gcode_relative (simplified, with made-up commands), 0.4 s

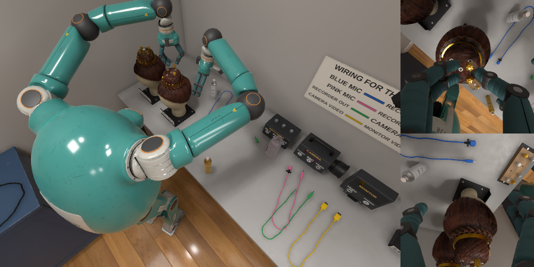R 496 -147 280, -1 20 -98, -100 -6 0, 122, tips 0 -70 145, 12 69 146, -12 70 146. L 504 5 350, 0 0 -100, 39 -92 1, 20, tips 0 19 146, 12 -18 146, -12 -18 147. Base. Camera -142 -478 948, 48 27 -84, 44 -90 -4

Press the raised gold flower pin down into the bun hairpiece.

T1 G91 G1 X0.0 Y0.0 Z0.0 A0.0 B0.0 C0.0 S122.2
T2 G91 G1 X-5.4 Y12.2 Z-6.3 A0.0 B0.0 C0.0 S20.7
